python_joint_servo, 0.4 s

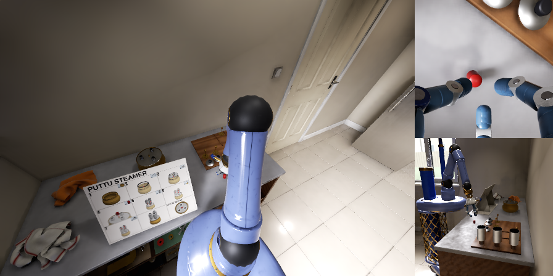R joints 27 24 -1 137 10 1 49, 399 -185 77, 27 -15 -95, 3 -99 17, 29, tips 0 -23 146, 19 11 146, -20 11 146. Torso joints 595. Base. Camera 15 115 786, 66 -31 -68, -42 -91 0
arm.servo_j([0.471, 0.410, -0.025, 2.399, 0.174, 0.016, 0.856])
arm.gripper.move(0.029)
arm.move_thumb(0.000, -0.023, 0.146)
arm.move_index(0.019, 0.011, 0.146)
arm.move_middle(-0.020, 0.011, 0.146)
torso.move(0.595)
base.move(0.000, 0.000, 0.000)

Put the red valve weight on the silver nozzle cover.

arm.servo_j([0.532, 0.471, 0.030, 2.392, 0.171, -0.036, 0.845])
arm.gripper.move(0.031)
arm.move_thumb(0.000, -0.024, 0.147)
arm.move_index(0.021, 0.012, 0.147)
arm.move_middle(-0.021, 0.012, 0.147)
